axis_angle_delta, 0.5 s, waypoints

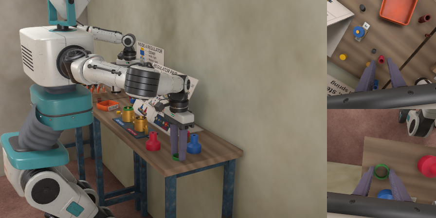R 344 -364 17, 0 0 -100, 2 100 0, 42. L 492 338 56, 0 0 -100, -69 72 0, 32. Base. Camera -354 -1477 629, 47 82 -32, 87 -50 0

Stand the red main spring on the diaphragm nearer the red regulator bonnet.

right position: 0.5 1.7 2.7; rotation: 0.40 -0.64 0.66 0.1; gripper: 3.9
left position: 0.0 0.0 0.0; rotation: -0.22 -0.65 -0.72 0.2
base: 0.0 0.0 0.0
